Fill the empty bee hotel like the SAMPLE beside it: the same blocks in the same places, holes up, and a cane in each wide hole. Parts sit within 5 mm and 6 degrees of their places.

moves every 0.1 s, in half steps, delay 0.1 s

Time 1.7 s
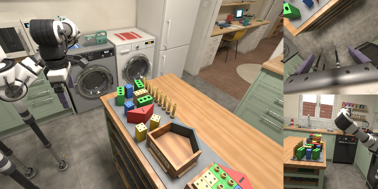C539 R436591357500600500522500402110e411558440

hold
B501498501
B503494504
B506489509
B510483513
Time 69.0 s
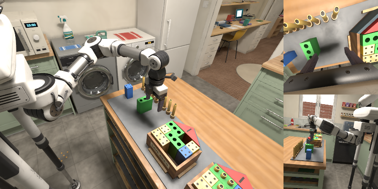C539 R516621386501600500552500414086e440573434

R428500608e389510534
R426500606501502502500
R426500606501502502500
R428500606
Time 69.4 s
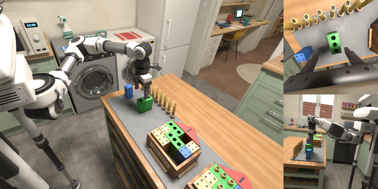C539 R501621407501600500551500414086e417576440

R433500602500502500500
R438502592
R451506571
R466508548
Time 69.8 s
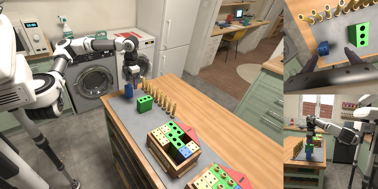C539 R488621426501600500550499413086e400580441

R484516524
R495522510
R501520502
R500514500
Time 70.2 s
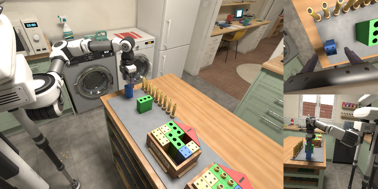C539 R486625429500600500550500413086e397583441

hold
R499502498500502500500
hold
hold
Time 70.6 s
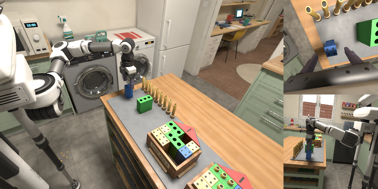C539 R486626429500600500549500413086e397583441

hold
R502510499
R502518499
R502520499
R500516500
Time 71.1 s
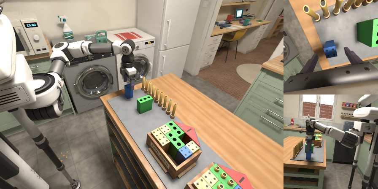C539 R487628429500600500549500413086e397584441

R500510500
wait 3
R500500500500500500460
R500500500500500500460
R500500500500500500460
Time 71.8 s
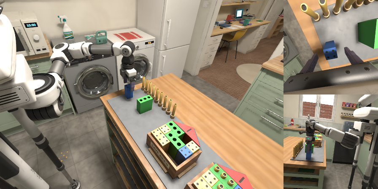C539 R487630429500600500549500413086e397585441

hold
R500500500500500500460
R500500500500500500465
hold
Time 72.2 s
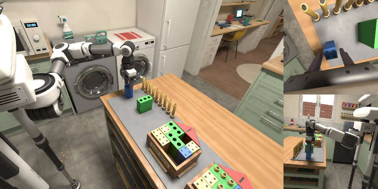C539 R487630429500600500549500413046e397585441

hold
hold
hold
R500490500
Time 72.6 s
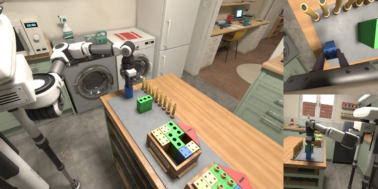C539 R487630429500600500549500413038e397585441

R500470500
R507440489
R517408474
R535394450501498502500
